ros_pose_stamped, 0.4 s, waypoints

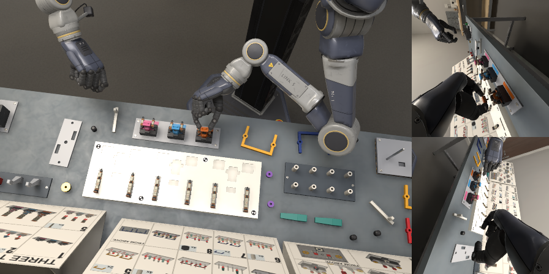R 506 -256 117, 58 9 -81, -11 99 3, 19, tips 16 23 107, 17 71 108, 6 44 74, -10 40 66, -21 39 60. L 382 57 78, 69 42 -59, -54 84 -3, 9, tips 16 -29 124, 16 -62 125, 7 -45 63, -11 -43 56, -22 -42 51. Base. Camera 705 274 1006, -30 -19 -93, -60 80 2
right_pose: {position: {x: 0.5056, y: -0.2560, z: 0.1167}, orientation: {x: -0.051, y: 0.951, z: 0.029, w: 0.304}}
right_gripper: {position: 0.0190}
right_thumb: {thumb_x: 0.0164, thumb_y: 0.0232, thumb_z: 0.1068}
right_index: {index_x: 0.0168, index_y: 0.0705, index_z: 0.1077}
right_middle: {middle_x: 0.0063, middle_y: 0.0439, middle_z: 0.0739}
right_ring: {ring_x: -0.0096, ring_y: 0.0401, ring_z: 0.0656}
right_little: {little_x: -0.0210, little_y: 0.0387, little_z: 0.0598}
left_pose: {position: {x: 0.3818, y: 0.0567, z: 0.0776}, orientation: {x: -0.256, y: 0.854, z: 0.113, w: 0.439}}
left_gripper: {position: 0.0091}
left_thumb: {thumb_x: 0.0160, thumb_y: -0.0294, thumb_z: 0.1242}
left_index: {index_x: 0.0161, index_y: -0.0623, index_z: 0.1250}
left_middle: {middle_x: 0.0065, middle_y: -0.0447, middle_z: 0.0628}
left_ring: {ring_x: -0.0106, ring_y: -0.0430, ring_z: 0.0558}
left_little: {little_x: -0.0222, little_y: -0.0419, little_z: 0.0508}
base: {forward: 0.0000, left: 0.0000, turn_left: 0.000}

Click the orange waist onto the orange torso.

right_pose: {position: {x: 0.5055, y: -0.2559, z: 0.1168}, orientation: {x: -0.051, y: 0.951, z: 0.030, w: 0.305}}
right_gripper: {position: 0.0194}
right_thumb: {thumb_x: 0.0160, thumb_y: 0.0236, thumb_z: 0.1071}
right_index: {index_x: 0.0166, index_y: 0.0706, index_z: 0.1076}
right_middle: {middle_x: 0.0063, middle_y: 0.0439, middle_z: 0.0732}
right_ring: {ring_x: -0.0097, ring_y: 0.0408, ring_z: 0.0648}
right_little: {little_x: -0.0207, little_y: 0.0388, little_z: 0.0599}
left_pose: {position: {x: 0.3819, y: 0.0565, z: 0.0744}, orientation: {x: -0.256, y: 0.854, z: 0.114, w: 0.438}}
left_gripper: {position: 0.0000}
left_thumb: {thumb_x: 0.0160, thumb_y: -0.0354, thumb_z: 0.1221}
left_index: {index_x: 0.0164, index_y: -0.0563, index_z: 0.1230}
left_ring: {ring_x: -0.0106, ring_y: -0.0430, ring_z: 0.0568}
left_little: {little_x: -0.0212, little_y: -0.0419, little_z: 0.0518}
